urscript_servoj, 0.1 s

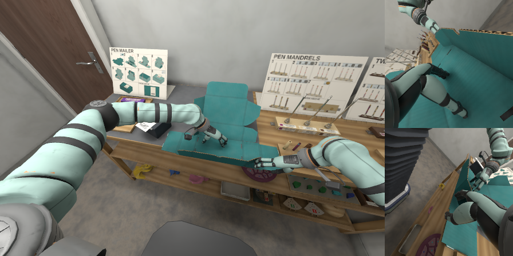R joints 31 59 -25 112 112 -87 -16, 417 -223 861, -1 -5 -100, 14 99 -5, 52, tips 12 45 99, 18 110 90, 4 110 91. L joints 80 44 -82 88 115 -45 -30, 509 24 852, 10 -3 -100, -1 100 -3, 81, tips 12 9 104, 18 -86 105, 3 -88 105. Torso joints 231. Base. Camera 144 19 1354, 65 19 -74, 24 -97 -4
servoj([0.5426, 1.0340, -0.4362, 1.9566, 1.9572, -1.5255, -0.2825]) # right
rq_move(90) # right
set_thumb([0.012, 0.045, 0.099]) # right
set_index([0.018, 0.110, 0.090]) # right
set_middle([0.004, 0.110, 0.091]) # right
servoj([1.3985, 0.7666, -1.4360, 1.5326, 2.0152, -0.7903, -0.5301]) # left
rq_move(0) # left
set_thumb([0.012, 0.009, 0.104]) # left
set_index([0.018, -0.086, 0.105]) # left
set_middle([0.003, -0.088, 0.105]) # left
set_torso([0.231])
set_base([0.000, 0.000, 0.0000])

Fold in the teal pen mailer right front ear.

servoj([0.7166, 0.9843, -0.5392, 1.8479, 1.9967, -1.6328, -0.2705]) # right
rq_move(101) # right
set_thumb([0.013, 0.049, 0.097]) # right
set_index([0.018, 0.110, 0.089]) # right
set_middle([0.003, 0.110, 0.091]) # right
servoj([1.3882, 0.7560, -1.4397, 1.5150, 2.0176, -0.7945, -0.5420]) # left
set_thumb([0.013, 0.009, 0.104]) # left
set_index([0.018, -0.089, 0.104]) # left
set_middle([0.003, -0.089, 0.105]) # left
set_base([0.000, 0.000, -0.0005])
